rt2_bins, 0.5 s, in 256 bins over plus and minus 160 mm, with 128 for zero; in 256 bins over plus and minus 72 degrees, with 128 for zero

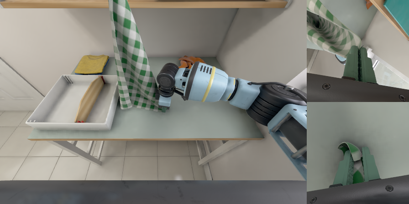R 535 -55 794, 0 0 -100, -98 19 0, 16. L 622 113 1278, 21 -61 -77, 26 -72 64, 3. Base. Head 0 52. Camera 198 0 1278, 61 0 -79, 0 -100 0

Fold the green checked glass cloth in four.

0 126 128 128 128 128 128 243 128 128 128 128 128 128 244 128 128 128 128 128
